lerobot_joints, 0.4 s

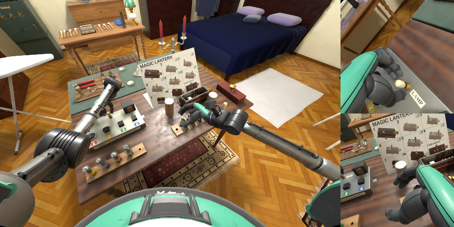R joints 17 55 -44 125 36 -36 78, 402 -67 208, 1 74 -67, 100 -2 -1, 52, tips 15 13 124, 24 80 125, 6 80 125, -10 40 66, -21 39 60. L joints 43 15 -20 51 -9 -100 106, 536 352 92, 1 -1 -100, 23 -97 1, 25, tips 15 -27 124, 24 -67 126, 7 -67 125, -10 -40 66, -22 -39 60. Torso joints 368. Base. Head 0 50. Camera 77 -22 642, 63 1 -78, 0 -100 -2
{"right_j1.pos": 16.9, "right_j2.pos": 55.3, "right_j3.pos": -44.0, "right_j4.pos": 124.9, "right_j5.pos": 35.7, "right_j6.pos": -36.0, "right_j7.pos": 77.6, "right_grip.pos": 54, "right_thumb_x.pos": 15.2, "right_thumb_y.pos": 13.4, "right_thumb_z.pos": 124.4, "right_index_x.pos": 23.6, "right_index_y.pos": 80.2, "right_index_z.pos": 125.4, "right_middle_x.pos": 5.9, "right_middle_y.pos": 80.3, "right_middle_z.pos": 125.4, "right_ring_x.pos": -9.9, "right_ring_y.pos": 40.2, "right_ring_z.pos": 66.0, "right_little_x.pos": -21.5, "right_little_y.pos": 39.3, "right_little_z.pos": 59.6, "left_j1.pos": 42.8, "left_j2.pos": 14.8, "left_j3.pos": -20.5, "left_j4.pos": 50.7, "left_j5.pos": -9.4, "left_j6.pos": -99.7, "left_j7.pos": 106.5, "left_grip.pos": 27, "left_thumb_x.pos": 15.1, "left_thumb_y.pos": -26.7, "left_thumb_z.pos": 123.8, "left_index_x.pos": 23.6, "left_index_y.pos": -67.1, "left_index_z.pos": 125.6, "left_middle_x.pos": 6.7, "left_middle_y.pos": -67.3, "left_middle_z.pos": 124.9, "left_ring_x.pos": -9.9, "left_ring_y.pos": -40.1, "left_ring_z.pos": 65.9, "left_little_x.pos": -21.6, "left_little_y.pos": -39.2, "left_little_z.pos": 59.7, "t1.pos": 367.8, "forward.pos": 0.0, "left.pos": 0.0, "turn_left.pos": 0.0, "pan.pos": -0.1, "tilt.pos": 49.9}

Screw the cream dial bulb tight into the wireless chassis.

{"right_j1.pos": 17.0, "right_j2.pos": 55.3, "right_j3.pos": -44.1, "right_j4.pos": 124.8, "right_j5.pos": 35.9, "right_j6.pos": -35.9, "right_j7.pos": 77.5, "right_grip.pos": 54, "right_thumb_x.pos": 15.3, "right_thumb_y.pos": 13.2, "right_thumb_z.pos": 124.4, "right_index_x.pos": 23.6, "right_index_y.pos": 79.9, "right_index_z.pos": 125.4, "right_middle_x.pos": 6.0, "right_middle_y.pos": 80.3, "right_middle_z.pos": 125.4, "right_ring_x.pos": -10.0, "right_ring_y.pos": 40.2, "right_ring_z.pos": 65.7, "right_little_x.pos": -21.0, "right_little_y.pos": 39.6, "right_little_z.pos": 58.9, "left_j1.pos": 43.3, "left_j2.pos": 14.4, "left_j3.pos": -20.6, "left_j4.pos": 49.7, "left_j5.pos": -9.6, "left_j6.pos": -100.1, "left_j7.pos": 106.8, "left_grip.pos": 24, "left_thumb_x.pos": 15.0, "left_thumb_y.pos": -28.2, "left_thumb_z.pos": 124.3, "left_index_x.pos": 23.6, "left_index_y.pos": -63.1, "left_index_z.pos": 125.6, "left_middle_x.pos": 6.8, "left_middle_y.pos": -64.8, "left_middle_z.pos": 125.9, "left_ring_x.pos": -9.9, "left_ring_y.pos": -40.2, "left_ring_z.pos": 65.8, "left_little_x.pos": -21.4, "left_little_y.pos": -39.2, "left_little_z.pos": 59.7, "t1.pos": 367.7, "forward.pos": -0.1, "left.pos": -0.1, "turn_left.pos": 0.0, "pan.pos": -0.1, "tilt.pos": 49.9}
